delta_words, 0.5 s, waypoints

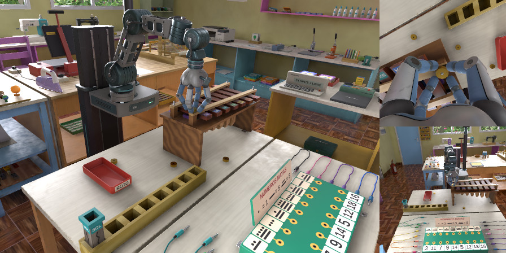R 32 386 975, 0 100 0, -95 0 32, 33, tips 0 -26 157, 24 0 156, 0 26 157, -28 0 158. Base. Camera 642, 2 44 90, 100 -5 0

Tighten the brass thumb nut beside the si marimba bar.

R down 1 ccw 58 open 4t500500500i503500502m500502501r500500499 B500500500
